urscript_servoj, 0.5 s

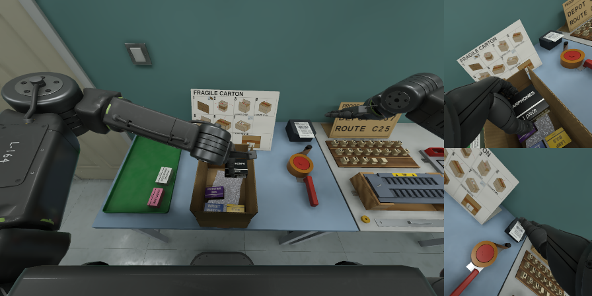R joints 89 80 -88 105 78 -67 27, 499 -404 1142, -17 0 -98, 98 -1 -17, 24, tips 47 87 62, 22 120 81, 3 129 86, -15 119 85, -33 104 70. L joints 96 23 -103 128 58 -74 112, 386 -37 1105, -19 -20 -96, -98 8 18, 51, tips 13 -8 104, 17 -71 106, 3 -71 105, -10 -71 102, -23 -67 92. Torso joints 867. Base. Head 0 52. Camera 130 -3 1530, 61 0 -79, 0 -100 0
servoj([1.5557, 1.3941, -1.5299, 1.8240, 1.3575, -1.1712, 0.4770]) # right
rq_move(178) # right
set_thumb([0.047, 0.087, 0.062]) # right
set_index([0.022, 0.120, 0.081]) # right
set_middle([0.003, 0.129, 0.086]) # right
set_ring([-0.015, 0.119, 0.085]) # right
set_little([-0.033, 0.104, 0.070]) # right
servoj([1.6753, 0.4038, -1.8027, 2.2299, 1.0050, -1.2920, 1.9619]) # left
rq_move(94) # left
set_thumb([0.013, -0.008, 0.104]) # left
set_index([0.017, -0.071, 0.106]) # left
set_middle([0.003, -0.071, 0.105]) # left
set_ring([-0.010, -0.071, 0.102]) # left
set_little([-0.023, -0.067, 0.092]) # left
set_torso([0.867])
set_base([0.000, 0.000, 0.0000])
set_head([-0.0011, 0.9086])

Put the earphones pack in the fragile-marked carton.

servoj([1.5524, 1.3942, -1.5304, 1.8223, 1.3581, -1.1666, 0.4760]) # right
rq_move(177) # right
set_thumb([0.047, 0.087, 0.063]) # right
set_index([0.022, 0.120, 0.082]) # right
set_ring([-0.015, 0.121, 0.082]) # right
set_little([-0.033, 0.105, 0.070]) # right
servoj([1.7087, 0.3370, -1.8287, 2.1977, 1.0277, -1.2847, 2.0066]) # left
rq_move(141) # left
set_thumb([0.013, -0.020, 0.104]) # left
set_index([0.017, -0.063, 0.105]) # left
set_middle([0.003, -0.069, 0.105]) # left
set_ring([-0.010, -0.069, 0.102]) # left
set_little([-0.023, -0.068, 0.092]) # left
set_torso([0.869])
set_base([0.000, 0.000, -0.0001])
set_head([0.0010, 0.9087])
